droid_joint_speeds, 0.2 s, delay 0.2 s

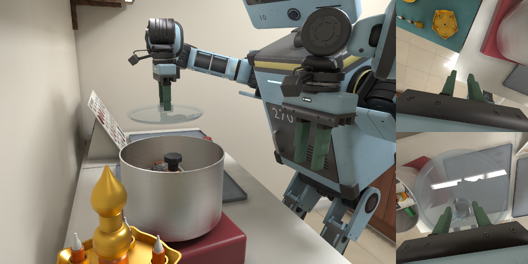R joints 127 35 -84 98 104 -102 73, 484 -156 1098, -3 1 -100, -14 -99 0, 47. L joints 152 66 -111 123 -70 94 -124, 389 312 1080, 1 0 -100, 2 -100 0, 27. Torso joints 432. Base. Camera 770 636 1261, -43 -86 -28, -90 44 2

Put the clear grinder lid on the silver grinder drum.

[0.03, -0.82, -0.04, -0.85, -0.04, 0.04, -0.34, 0.62, 0.03, 0.00, 0.02, -0.01, 0.02, 0.03, 0.00, 0.76, -0.010, 0.000, 0.000, 0.00]
